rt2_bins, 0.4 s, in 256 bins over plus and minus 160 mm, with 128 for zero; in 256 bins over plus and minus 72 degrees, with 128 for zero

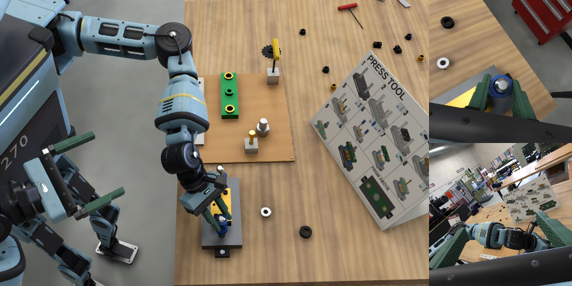R 410 -87 454, 56 83 -9, 77 -55 -33, 110. L 592 35 108, 57 -21 -79, -35 -94 0, 31. Base. Camera 771 -382 1102, -24 52 -82, 93 38 -3

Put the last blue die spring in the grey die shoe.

0 128 128 128 128 128 128 0 128 128 103 128 128 128 255 128 128 128
